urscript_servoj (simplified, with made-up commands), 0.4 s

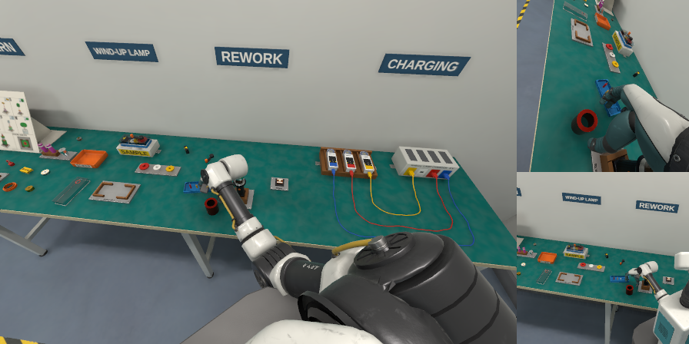R joints 22 -2 83 13 -71 -16, 560 -167 99, -3 9 -100, 96 30 0, 69, tips 15 5 125, 24 88 125, 6 89 126, -10 41 66, -21 39 60. Torso joints 457. Base. Head -34 47. Camera 58 -46 758, 56 -37 -74, -55 -83 0
servoj([0.3920, -0.0335, 1.4539, 0.2272, -1.2450, -0.2746])
rq_move(73)
set_thumb([0.015, 0.005, 0.125])
set_index([0.024, 0.088, 0.125])
set_middle([0.006, 0.089, 0.126])
set_ring([-0.010, 0.041, 0.066])
set_little([-0.021, 0.039, 0.060])
set_torso([0.457])
set_base([0.000, 0.000, 0.0000])
set_head([-0.5874, 0.8287])

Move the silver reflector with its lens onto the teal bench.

servoj([0.3379, 0.1154, 1.6744, 0.3546, -1.3323, 0.1960])
set_thumb([0.015, 0.004, 0.124])
set_index([0.024, 0.089, 0.125])
